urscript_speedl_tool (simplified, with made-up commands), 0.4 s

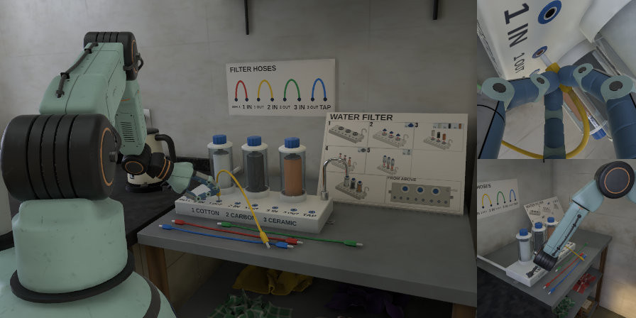R -101 412 1152, 80 53 27, 40 -82 41, 2, tips 0 -5 144, 10 4 146, -10 2 146. Base. Camera 495, -2 27 96, 100 6 0

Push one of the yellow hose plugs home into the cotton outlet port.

speedl(in_tool([0.004, -0.013, 0.011, 0.00, 0.00, 0.00]), a=5)
rq_move(255)
set_thumb([0.000, 0.000, 0.000])
set_index([-0.003, -0.002, -0.005])
set_middle([0.005, -0.002, -0.005])
set_base([0.000, 0.000, 0.000])
